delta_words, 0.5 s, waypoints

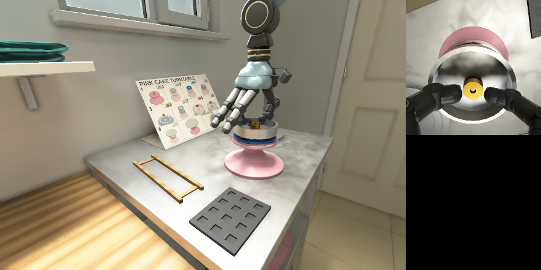R 152 173 544, 0 100 1, -89 1 -46, 29, tips 0 -28 158, 30 124 157, 0 25 160, -30 125 157. Base. Camera 315, -2 35 93, 100 4 0

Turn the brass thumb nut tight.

R right 2 down 2 ccw 59 open 1t500499500i500500501m500500500r500500500 B500500500
